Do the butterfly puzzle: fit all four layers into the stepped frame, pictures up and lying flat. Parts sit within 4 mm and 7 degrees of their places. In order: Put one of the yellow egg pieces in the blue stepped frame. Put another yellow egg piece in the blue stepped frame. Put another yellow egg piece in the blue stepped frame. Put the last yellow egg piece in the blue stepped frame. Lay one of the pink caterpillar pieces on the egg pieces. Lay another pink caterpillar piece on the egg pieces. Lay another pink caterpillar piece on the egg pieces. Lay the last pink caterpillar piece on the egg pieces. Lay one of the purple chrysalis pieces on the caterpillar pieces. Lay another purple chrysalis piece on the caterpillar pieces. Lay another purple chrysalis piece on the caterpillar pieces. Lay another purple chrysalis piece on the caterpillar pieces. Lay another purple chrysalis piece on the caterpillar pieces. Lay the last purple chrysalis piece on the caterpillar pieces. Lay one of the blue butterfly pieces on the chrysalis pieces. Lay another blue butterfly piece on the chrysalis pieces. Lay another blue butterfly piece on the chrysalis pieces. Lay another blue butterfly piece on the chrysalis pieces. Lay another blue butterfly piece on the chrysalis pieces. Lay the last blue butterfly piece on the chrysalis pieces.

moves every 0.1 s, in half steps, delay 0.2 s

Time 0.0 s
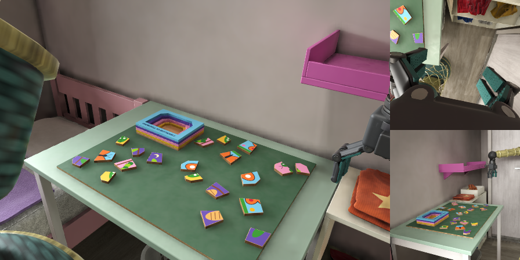C529 R579585356500600500572500431112e589523237

hold
B500500503
B500500511
B501500523
R497500504 B501500535
B501500545
B501500553
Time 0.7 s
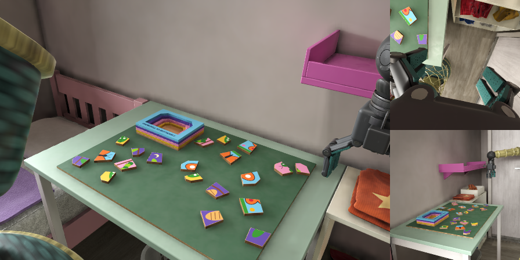C529 R574585365500600501576500435112e592523246

B501500561
R499500503 B501500569
R497500504 B502500574
B502500577
B502500578
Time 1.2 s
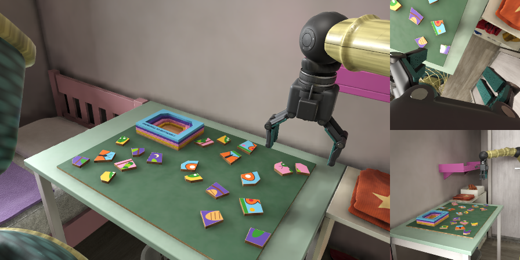C529 R550585395500600500589500455112e595523284

B502500578
B502500576
B501500573
B501500568
B501500561
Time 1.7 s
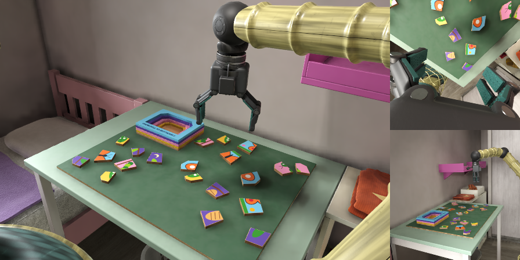C529 R517586420500600500598500480112e590523320

B502500552
B501500543
R502498499 B501500533
B501500521
R502500499 B500500509
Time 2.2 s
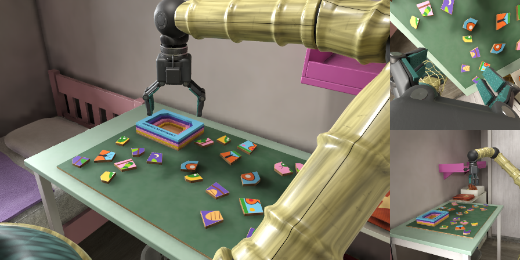C529 R486585433500600500600500501112e576523355

R504500498
hold
hold
hold
hold
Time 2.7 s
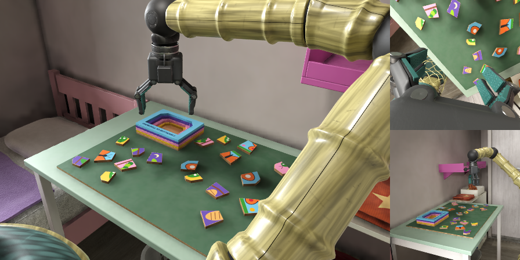C529 R484585434500600500600500502112e575523357

R494504501500500500460
R479518506500504500460
R460534514500508500460
R435556522500510500460e450490548
R417572526500512500474e433492563
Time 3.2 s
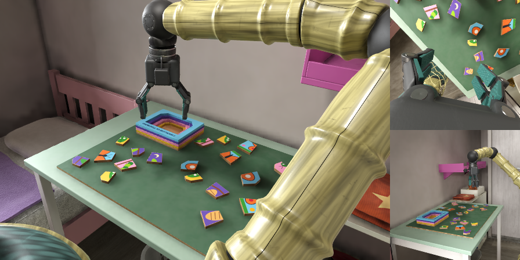C529 R479589435500600500600500499070e572522360

R407582529500516500500e421492569
R404582528500516500500e414496570
R403584529500516500500e410502570
R404586531501516502500e407508569
R406584532501516502500e408512567
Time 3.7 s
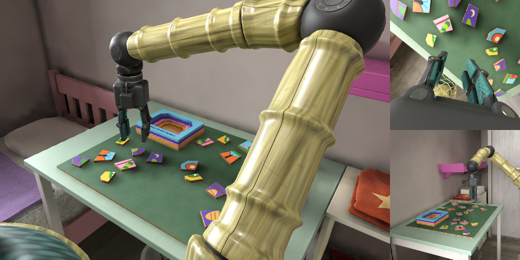C529 R458608442501600500599499487044e555520374

R412580526501514502500e411518563
R432580521501512502500e428522552
R454576514501508502500e448524540
R477554507e472518525
R492530502e490510512
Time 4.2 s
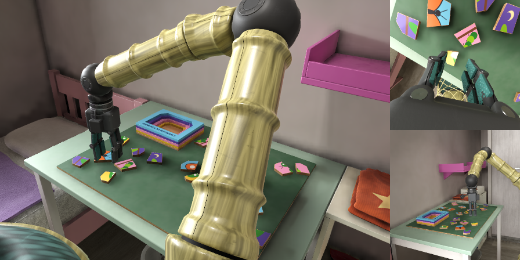C529 R436630450501600499597499475044e531524392

R497510499e500504504
hold
R500500500
hold
R502500499
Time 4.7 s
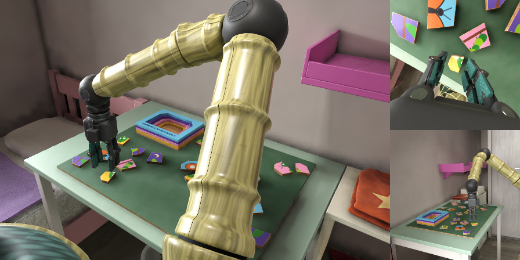C529 R434636450500600499597500474044e527527396

hold
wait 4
R498498501
hold
hold
hold
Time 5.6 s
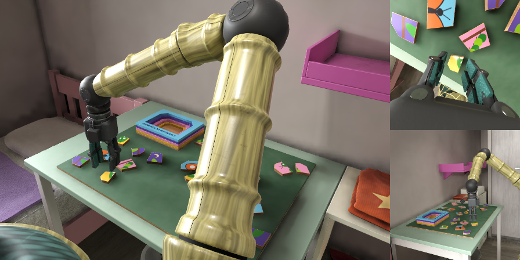C529 R434636450500600500597500474044e527526396

R500508500
R502518499502502499500
R502528499
R502530499
R500530500
R500524500e501514511
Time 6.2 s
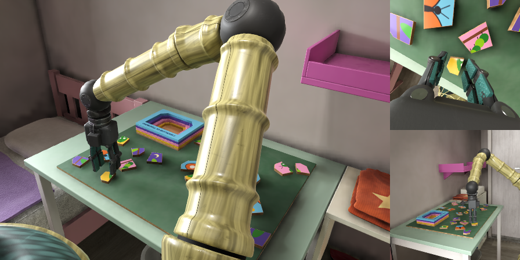C529 R435641450500600500596500473044e526527396

R499514498
R500506500
R500502500
R500502500500500500486
hold
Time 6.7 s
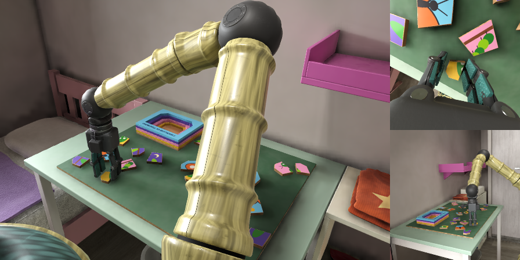C529 R435645450500600500596500473044e525529398

hold
hold
hold
R499498498500500500493
R499498498500500500504
hold
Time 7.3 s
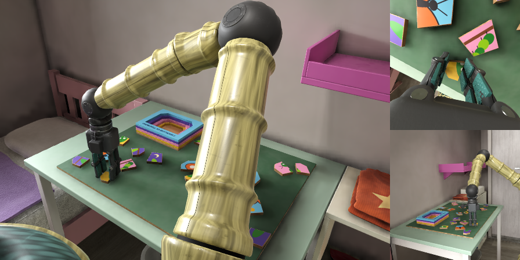C529 R435646450500600500596500473035e525529398

hold
hold
hold
R500490500
R502476504500502500500
R507452514502510499500
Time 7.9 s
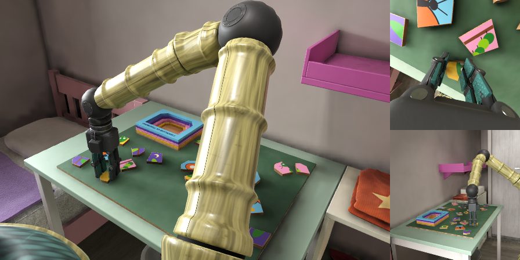C529 R435645450500600500596500473035e525529398

R517438529504522498500e507476479
R533448557505540497500e503480483
R549468583507556496500e487484488
R555484600509568495500e478488496
R559490604512572496500e471492501
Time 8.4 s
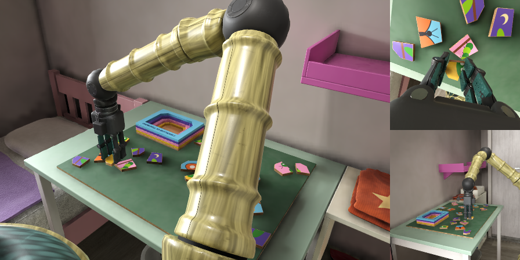C529 R440633459502600503588500452035e526524394

R562492605514574497500e469494505
R563492607515574499500e466500508
R562494610516576501500e463504512
R562494610516576501500e460510518
R561494608519574502500e462516522
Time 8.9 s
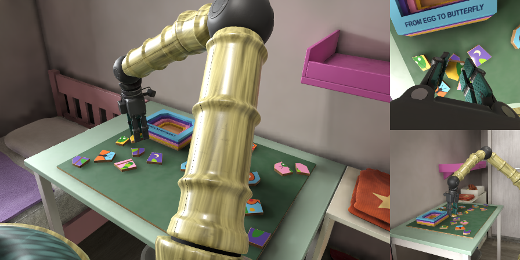C529 R459630491508599511531508405035e518524396

R560494606519572502500e463522523
R561494604520570504500e463528528
R555498595518564504500e465532529
R541512573515550504500e473532527
R527528549511534504500
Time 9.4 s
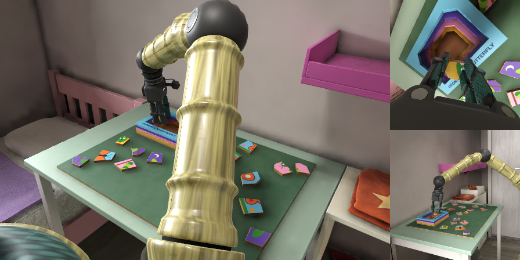C529 R474628516513598518472521406035e510529402

R513530525507518501500
R505522509
R500510500
R499504498
hold
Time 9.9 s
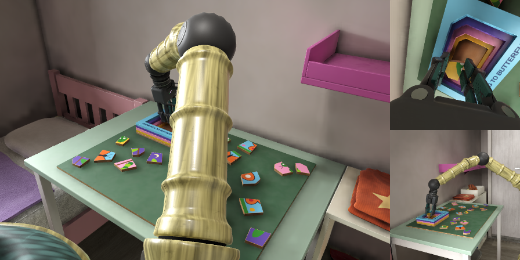C529 R479634525516596521452526416035e506536407

hold
hold
R500504500
R500510500
R500516500500502500500
R499522498
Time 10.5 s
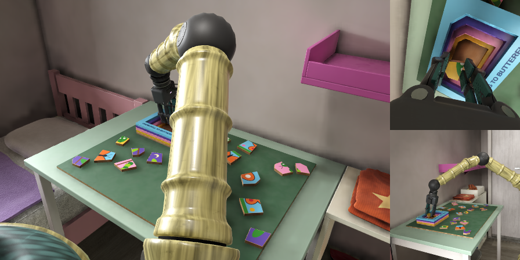C529 R479635525516596521452526416035e506536407

R499524498
R500524500
R500518500
R500512500
R499504498504500498500
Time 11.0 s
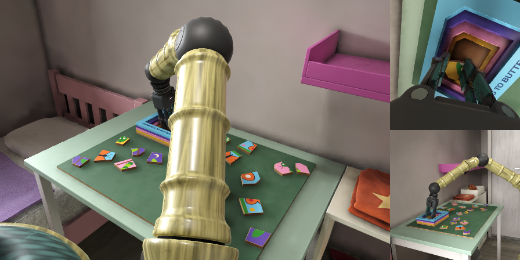C529 R479641525516597521451526417035e505538408

R499502498505500497500
R498500501505500497500
R498498501504500498510
R500500500502500499505
hold
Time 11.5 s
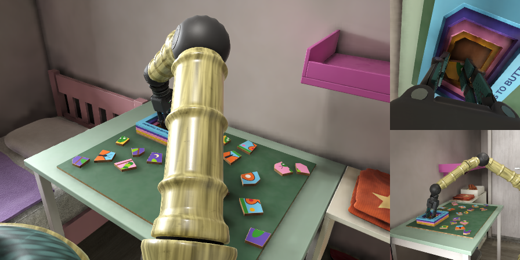C529 R479642525518595524452530418035e503537408

hold
hold
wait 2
R497488495e510496497
R495474487498498501500e514486488
R502456463496492500500e521462471
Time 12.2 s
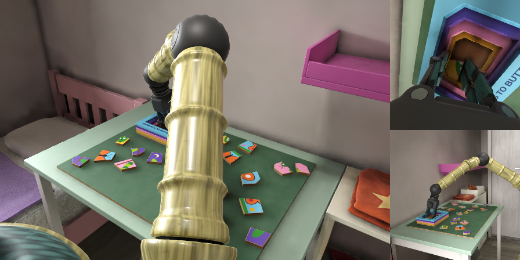C529 R479642525518595524452530418040e504537408

R507446438493486499500e536444455
R520454411489478501500e559438443
R531476393485470501500e578444441
R537492383483466502500e588454440
R538498380483464502500e595462439
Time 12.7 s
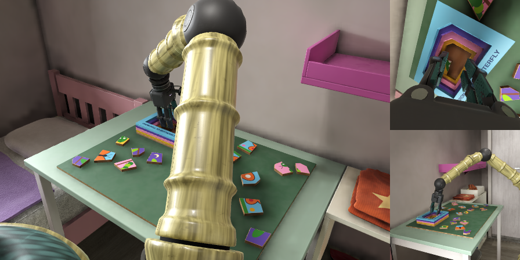C529 R482631510515597521463525411040e516523395

R541498376481462503500e598472437
R542498376482462505500e600478436
R543500377482464505500e603486433
R542500378485464505500e601494433
R542500383485464505500e598502433
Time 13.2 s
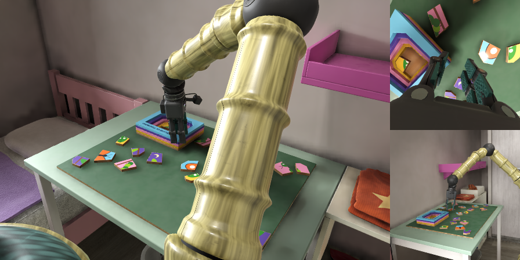C529 R491631480508599512492512401040e536516381

R538502389485468505500e592508438
R528518414489474505500e570514458
R519532444493482504500e546516481
R510534470494492501500e522516500
R504524489
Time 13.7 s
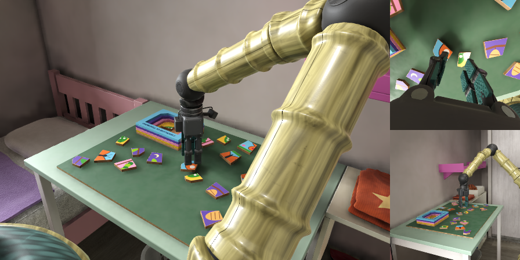C529 R501633450500600502524502403040e562517364

hold
R499502498
hold
hold
R496500502500498500500
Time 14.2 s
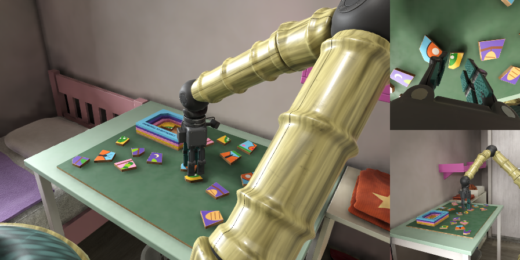C529 R502638447500600500525500403040e563518365

hold
hold
hold
R500506500
R500516500
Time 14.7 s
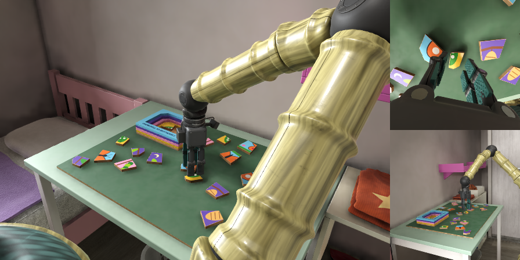C529 R502638447500600500526500403040e563518365

R500524500
R498526501
R500524500
R500522500e503510510
R499514498
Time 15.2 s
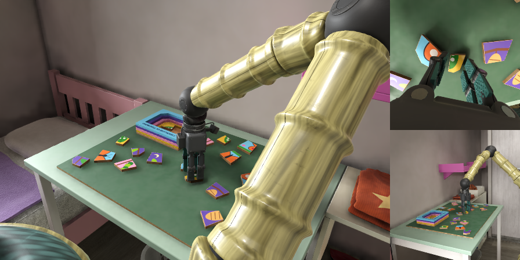C529 R502643448500600500526500403040e562519367

R499508498
hold
hold
R500498500500500500488
hold
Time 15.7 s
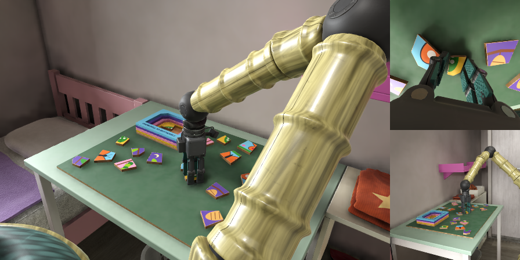C529 R502646447500600500526500403040e562520369

hold
R500500500
hold
R500500500500500500496
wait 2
R500490500
R499474503500498500500
R496448511502490499500e505492484
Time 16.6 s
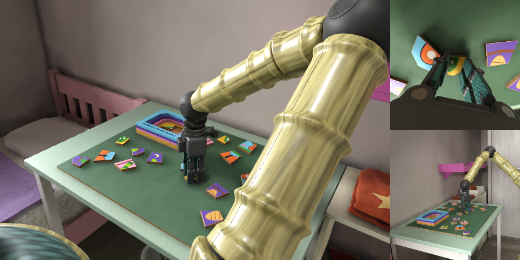C529 R502646447500600500526500403031e562520369

R491428527501476497500e505494488
R487428558502450495500e498510514
R480442589501424493500e489526544
R475468607502408490500e479542569
R475490614501402488500e471550580
